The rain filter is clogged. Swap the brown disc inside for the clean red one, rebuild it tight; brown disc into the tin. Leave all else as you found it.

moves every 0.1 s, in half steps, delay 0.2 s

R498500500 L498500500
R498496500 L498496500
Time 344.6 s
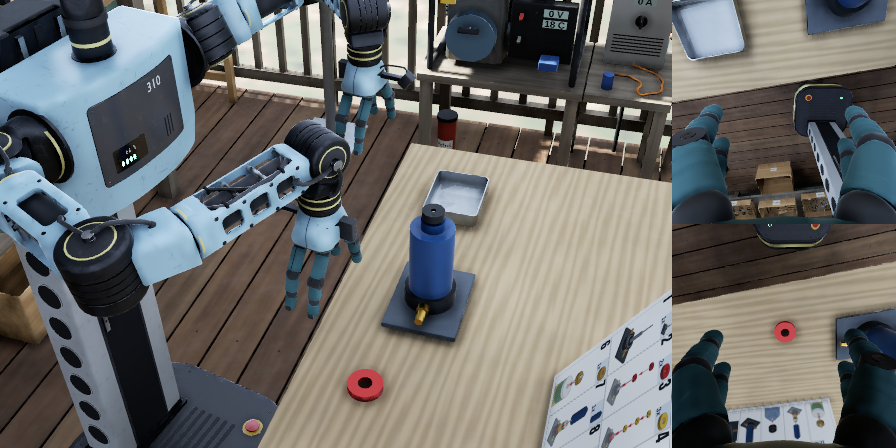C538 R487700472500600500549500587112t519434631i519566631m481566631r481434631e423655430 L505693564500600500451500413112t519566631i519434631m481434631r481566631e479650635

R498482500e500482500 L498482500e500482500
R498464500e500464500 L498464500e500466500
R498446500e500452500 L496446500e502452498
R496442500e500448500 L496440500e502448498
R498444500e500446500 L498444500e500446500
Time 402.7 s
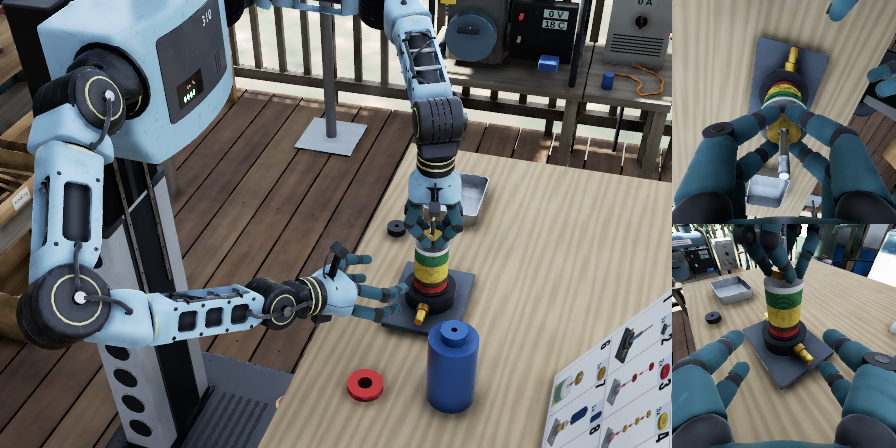C538 R507726496575536556560500420074t518455631i519545631m481545631r481455631e408671430 L530715513500600500401500490004t520508630i519489630m481489630r481511630e514640585

L496498501500360500500
L496498501500368500500e500498500
L496498501500392500500
L496498501499422498500
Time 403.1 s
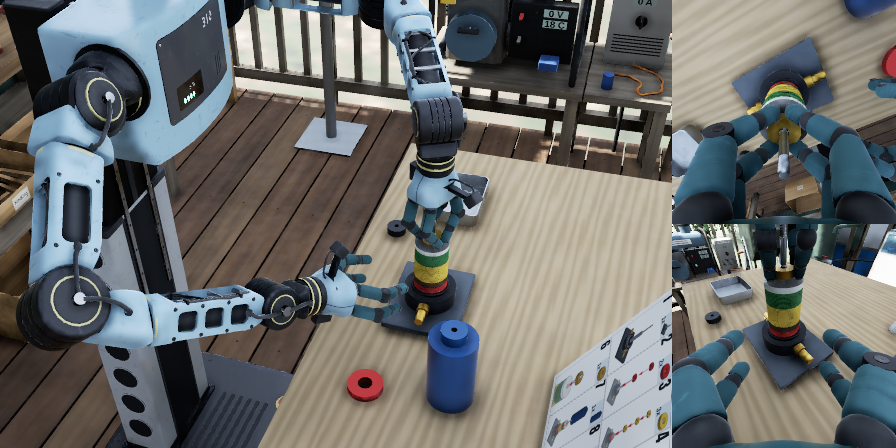C538 R507726496575536556560500420074t518455631i519545631m481545631r481455631e408671430 L530715513500600500441500419004t520508630i519489630m481489630r481511630e514640585

L496498501499454498500
hold
hold
hold
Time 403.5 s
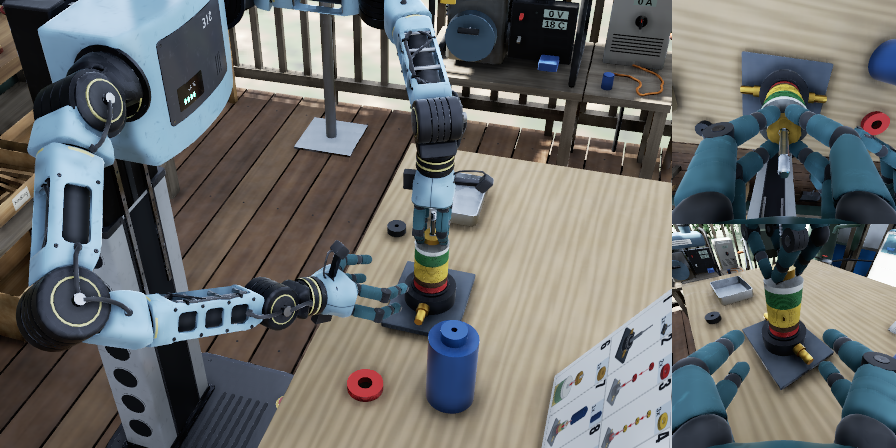C538 R507726496575536556560500420074t518455631i519545631m481545631r481455631e408671430 L530715513500600500482500402004t520509630i519489630m481490630r481511630e514640585

hold
L498498501500506500500t499493497i500513494m500513494r500486494
L498498501500510500500t499501499i500504497m500504497r500496497
L498498501500512500500t499510501i500494500m500493500r500507500
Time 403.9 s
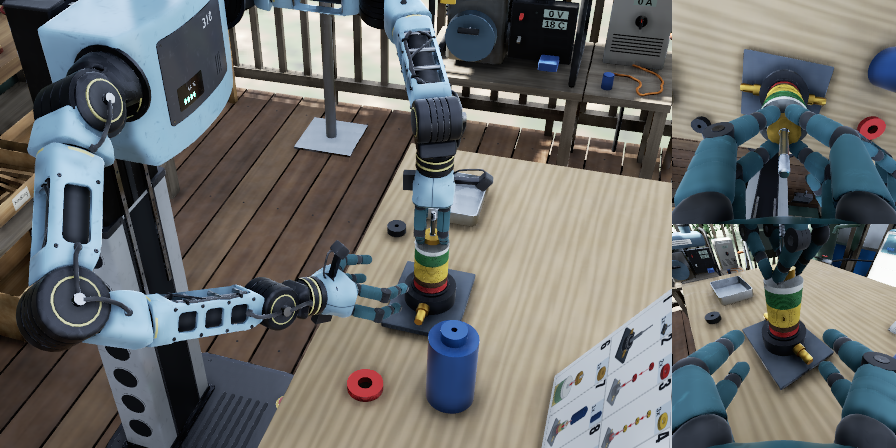C538 R507726496575536556560500420074t518455631i519545631m481545631r481455631e408671430 L530715513500600500483500401004t520509630i519489630m481490630r481511630e514640585

L498498501500514500500t499512501i500491501m500489501r500510500
L498498501500526500500t499512501i500490501m500489501r500510501
L499500503500546500500t499506501i500492501m500492501e500498500
L499502503500580500500t499502500i500497500m500497500r500503500
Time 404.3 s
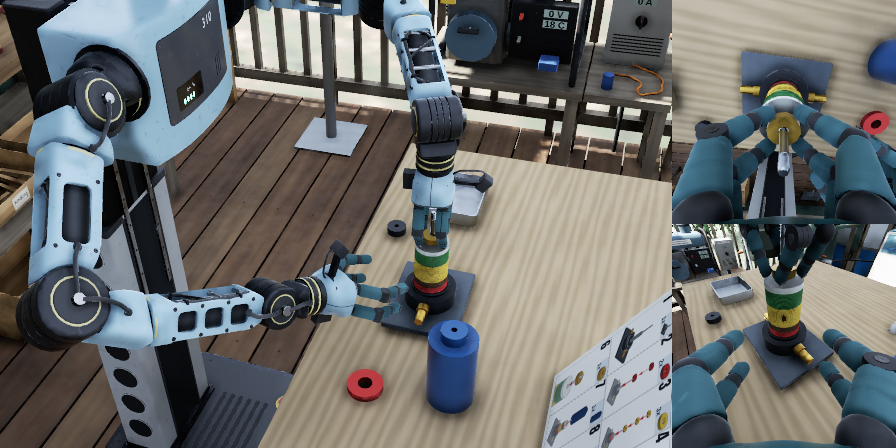C538 R507726496575536556560500420074t518455631i519545631m481545631r481455631e408671430 L530714513500600500474500403023t519520631i519481631m481481631r481519631e514640585

L499502503500610500500t499499500e500498500
L499500503500630500500t500499500i500501500m500501500r500499500
L498500501500638500500r500499500
L498500501500642500500e500502500
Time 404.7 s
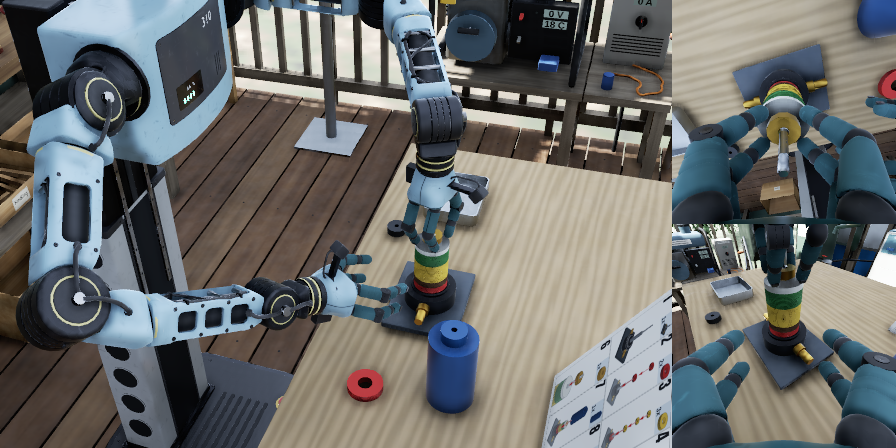C538 R507726496575536556560500420074t518455631i519545631m481545631r481455631e408671430 L530714513500600500426500433028t518522631i519478631m481478631r481522631e514640585

L499500503500642500500
L499500503500642500500e500496500
L499500503500642500500
L498500501500644500500
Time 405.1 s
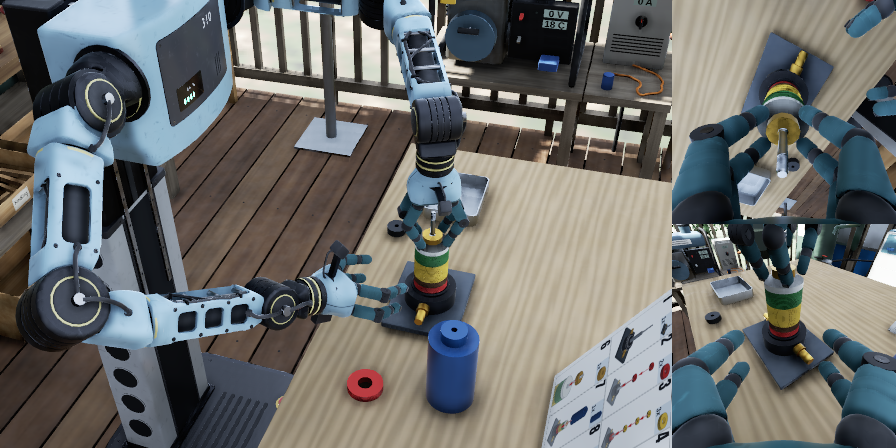C538 R507726496575536556560500420074t518455631i519545631m481545631r481455631e408671430 L530714513500600500401500511027t519522631i519478631m481478631r481521631e514640585

L498500501500644500500e499498498
L498500501500644500500
L501500502500644500500
L499502503502642499500
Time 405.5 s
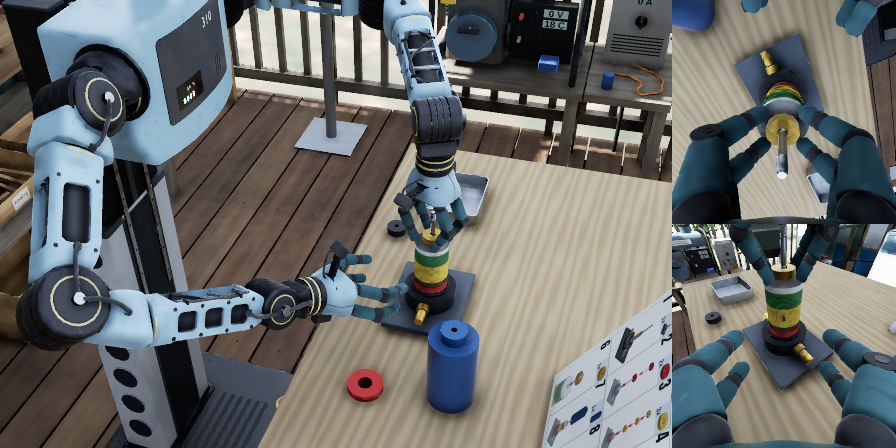C538 R507725496575536556560500420074t518455631i519545631m481545631r481455631e408671430 L530714513500600500444500583027t519522631i519478631m481479631r481521631e514640585

L499500503500642500500e500498500
L498500501500642500500
L498500501500644500500
L498500501500644500500
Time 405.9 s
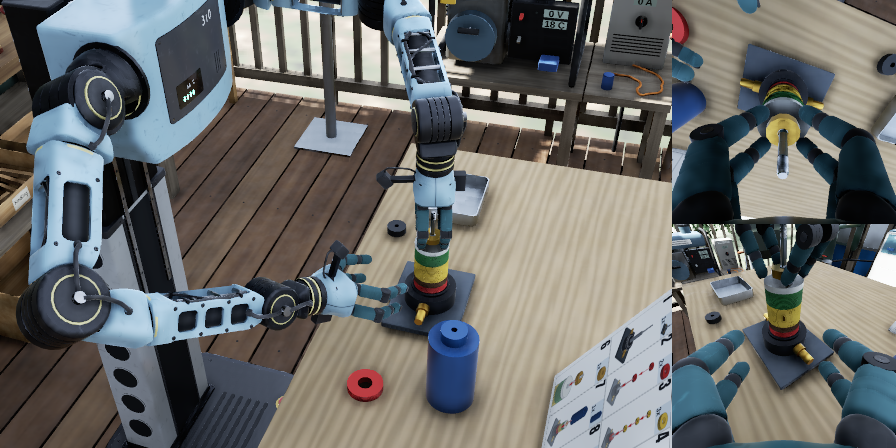C538 R507726496575536556560500420074t518455631i519545631m481545631r481455631e408671430 L530714513500600500525500597027t519522631i519478631m481479631r481521631e514640585

L498500501500644500500e500502500
L498500501500642500500
L498500501499642498500
L498498501499640498500e500496500
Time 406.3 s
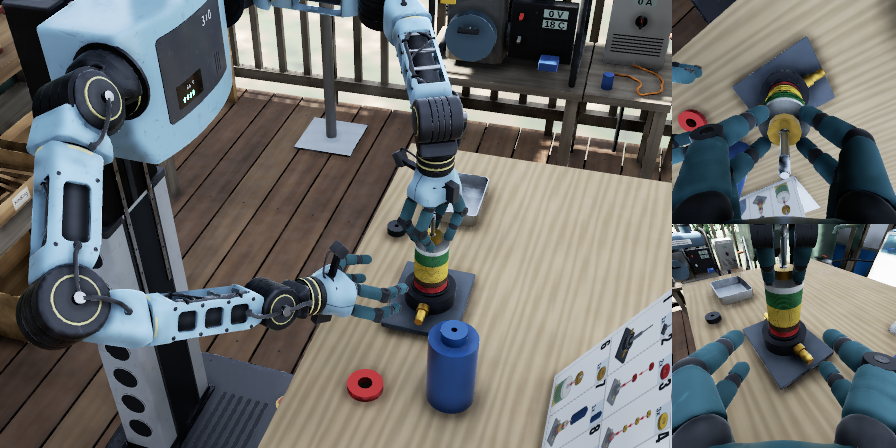C538 R507726496575536556560500420074t518455631i519545631m481545631r481455631e408671430 L530715513500600500590500544027t519522631i519478631m481479631r481521631e514641585

L499500503500634500500
L499500503502608499500
L499502503500580500500
L498500501500546500500
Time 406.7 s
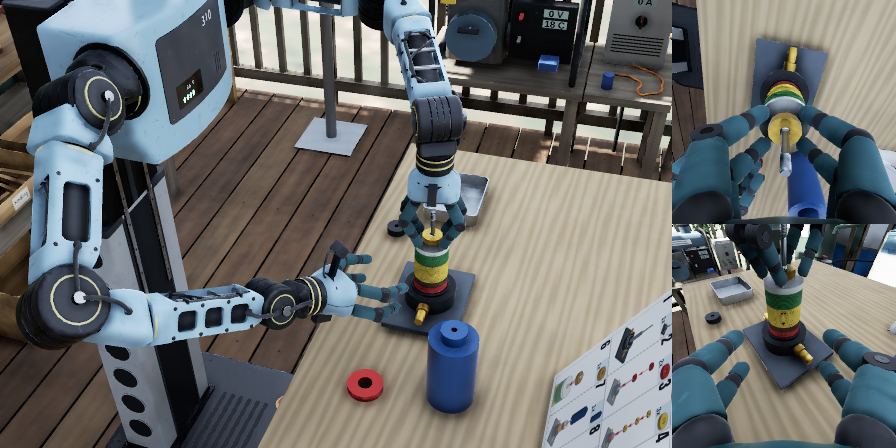C538 R507726496575536556560500420074t518455631i519545631m481545631r481455631e408671430 L530714513500600500595500468027t519522631i519478631m481479631r481521631e514641585

hold
hold
hold
hold
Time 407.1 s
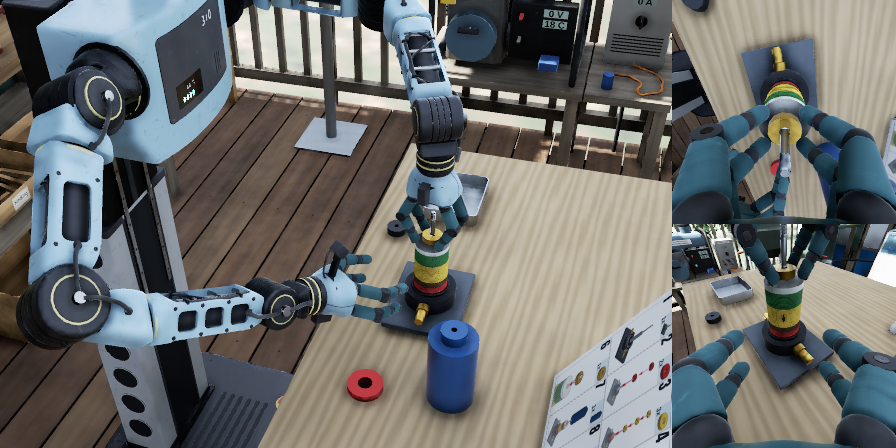C538 R507726496575536556560500420074t518455631i519545631m481545631r481455631e408671430 L530714513500600500586500449027t519522631i519478631m481479631r481521631e514641585

L499500503499496498500t500495500i500505500m500504500r500496500
L499500503499492498500
L499500503500488500500t500495500m500504500r500496500
L498500501500488500500t500495500i500505500m500504500r500496500
L498502501500490500500t500495500i500505500m500504500r500496500
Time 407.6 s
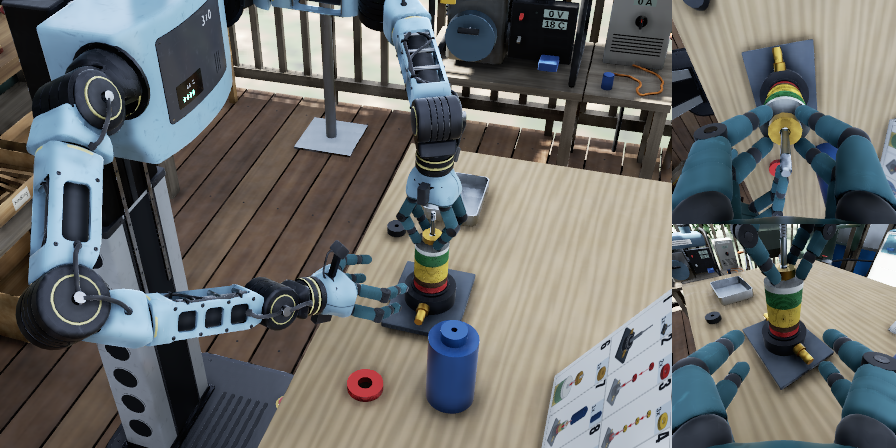C538 R507726496575536556560500420074t518455631i519545631m481545631r481455631e408671430 L530714513500600500588500453018t519517631i519483631m481482631r481518631e514641585

L498502501500488500500t500497500m500504500r500496500
L498500501500474500500t500500499i500499500m500504500r500501500
L498500501500454500500i500499500m500504500e499494498
L498500501500422500500t500495499i500505499m500503499r500496499
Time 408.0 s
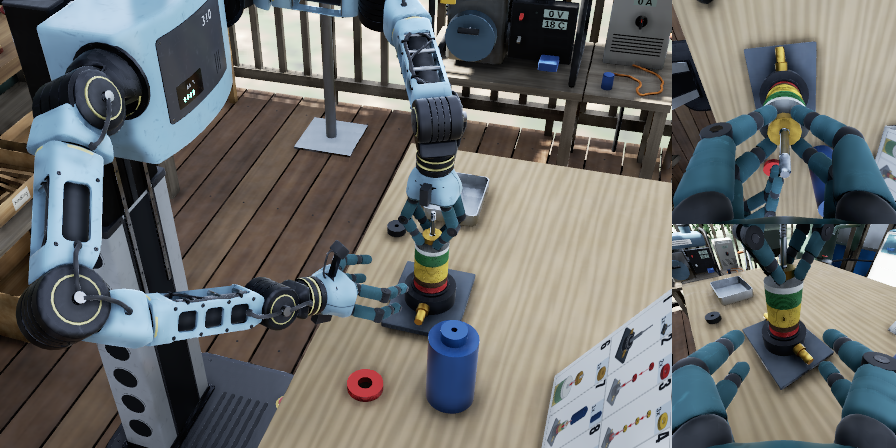C538 R507726496575536556560500420074t518455631i519545631m481545631r481455631e408671430 L530714513500600500592500461013t519514632i519486631m481486631r481515631e514641585

L499500503500392500500t500490497i500512496m500509496r500488496
L499500503500372500500t500486495i500518493m500516493r500482493e500498500
L498500501500362500500i500516492m500517492r500483493
L498498501500358500500t499490496i500516493r500484493
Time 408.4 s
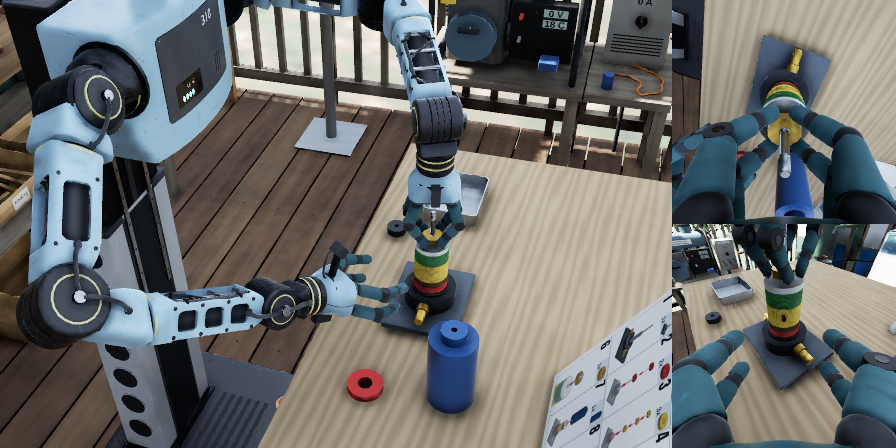C538 R507726496575536556560500420074t518455631i519545631m481545631r481455631e408671430 L530714513500600500599500516006t519510630i519489630m481488630r481512630e514641585

L496498501500358500500i500516492e500496500
L499498503499358498500i500515493
L499498503499358498500
L497498503499356498500e501498502
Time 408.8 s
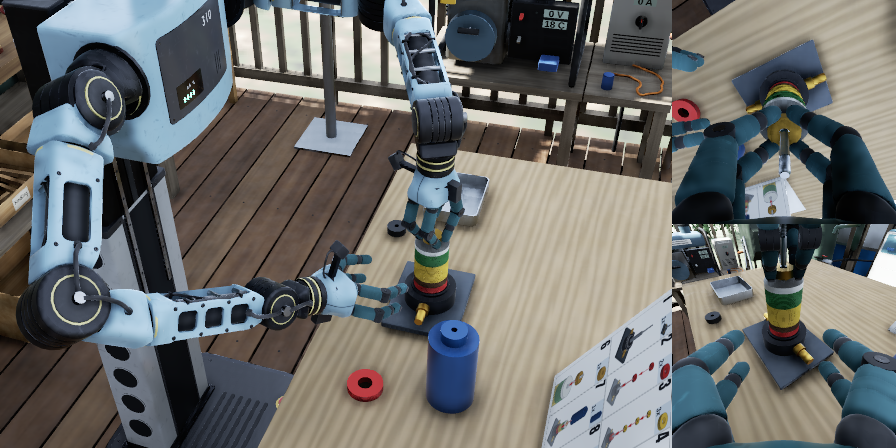C538 R507726496575536556560500420074t518455631i519545631m481545631r481455631e408671430 L530714513500600500562500578004t520510630i519490630m481489630r481512630e514641585

L497498503498356501500
L497498503498356501500e501496502
L497498503498358501500
L497498503500358500500e499492498
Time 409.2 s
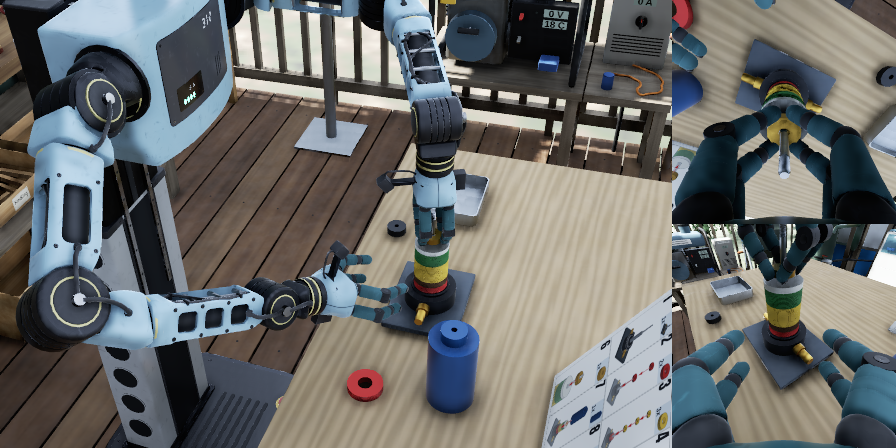C538 R508726496575536556560500420074t518455631i519545631m481545631r481455631e408671430 L530714513500600500472500596004t520509630i519490630m481489630r481512630e514640585

L497498503500358500500
L496498501500358500500
L496498501499358498500
L497498503499356498500e501498502
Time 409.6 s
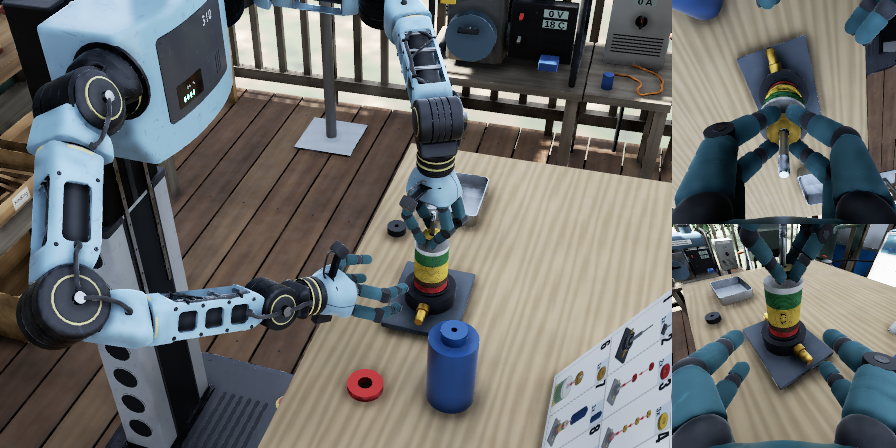C538 R507726496575536556560500420074t518455631i519545631m481545631r481455631e408671430 L530714513500600500409500542004t520509630i519489630m481489630r481511630e514640585

L497498503499356498500
L497498503498358501500e501490502
L497498503498358501500
L497498503500360500500
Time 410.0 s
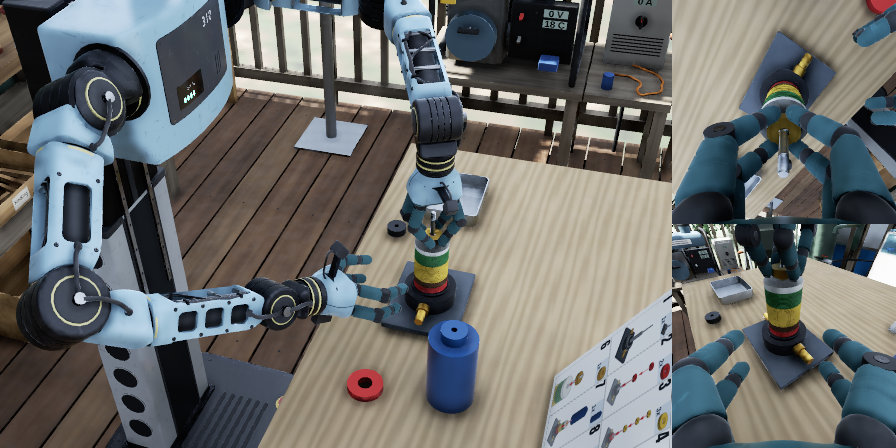C538 R507726496575536556560500420074t518455631i519545631m481545631r481455631e408671430 L530714513500600500409500459004t520509630i519489630m481489630r481511630e514640585

L496498501500368500500
L496498501500392500500
L496498501500422500500e500498500
L496498501500454500500
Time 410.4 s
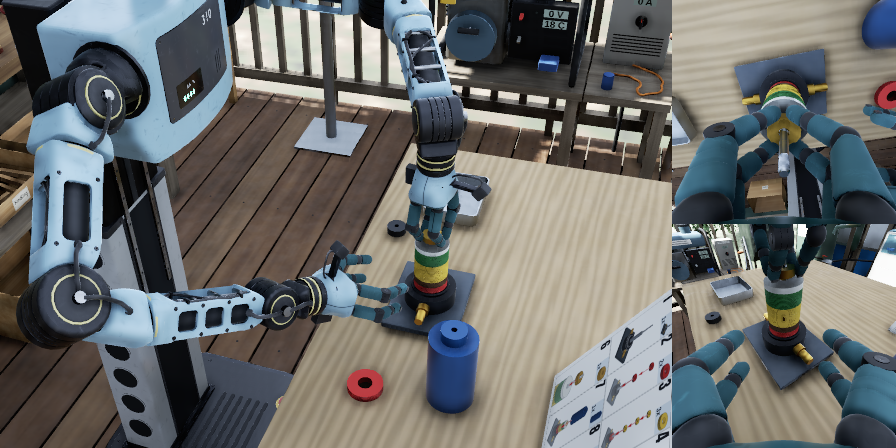C538 R507726496575536556560500420074t518455631i519545631m481545631r481455631e408671430 L530714513500600500464500407004t520509630i519489630m481489630r481511630e514640585

hold
hold
hold
hold
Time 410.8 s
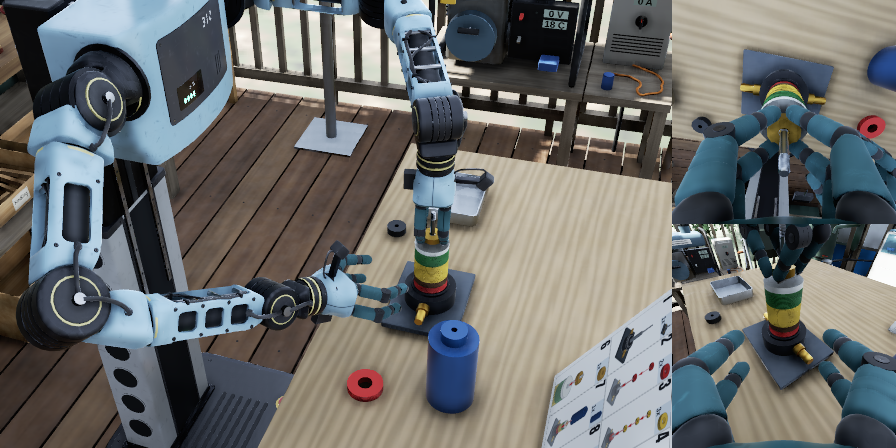C538 R507726496575536556560500420074t518455631i519545631m481545631r481455631e408671430 L530714513500600500483500401004t520509630i519489630m481489630r481511630e514639585

L496498501500506500500t499496498i500508497m500508497r500492497
L496498501500510500500t500501500i500499500m500501500r500499500
L496498501500512500500t500502500i500498500m500498500r500502500
L496500501500514500500t500504500i500496500m500496500r500504500
L496500501500526500500t499509500i500493500m500491500r500508500
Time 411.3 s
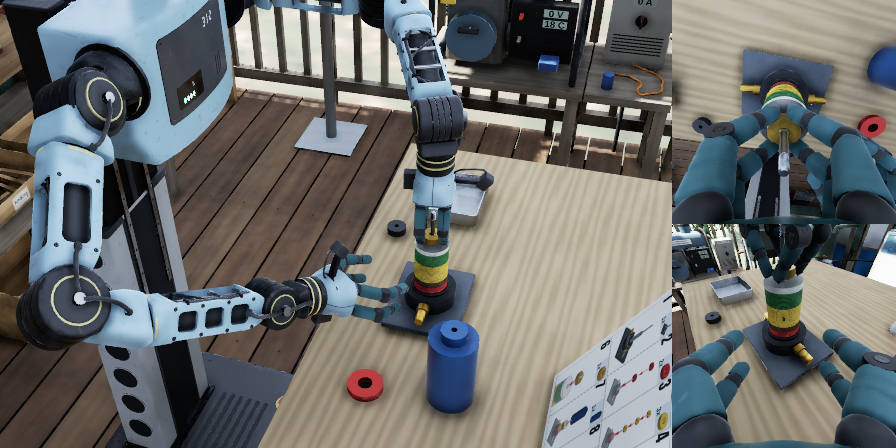C538 R507726496575536556560500420074t518455631i519545631m481545631r481455631e408671430 L530714513500600500480500402007t520511630i519487631m481488631r481513631e514639585

L497500503500546500500t499511501i500492500m500490500r500509500
L499500503500580500500t499510501i500492500m500492500r500505500e500498500
L501500502500610500500t499503500i500496500m500498500
L500500500500630500500i500499500
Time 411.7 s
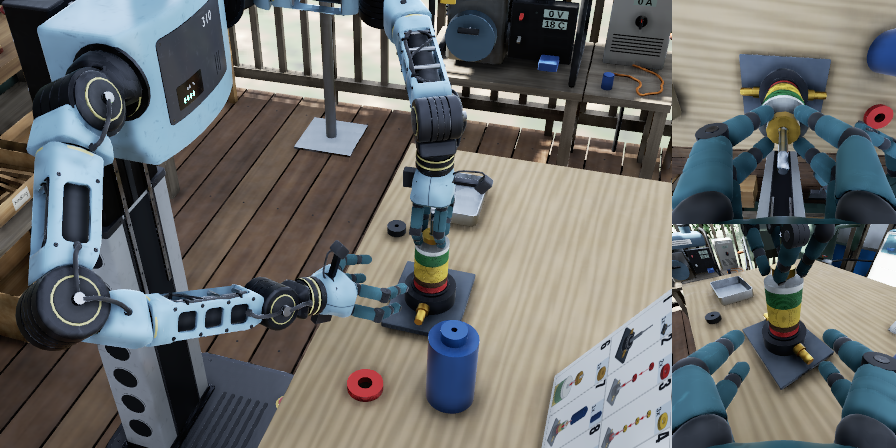C538 R507726496575536556560500420074t518455631i519545631m481545631r481455631e408671430 L530714513500600500467500406021t519519631i519481631m481480631r481519631e514640585

L498500501500638500500t500498500i500501500e499498498
L498500501500642500500
L499500503500642500500
L499502503500644500500
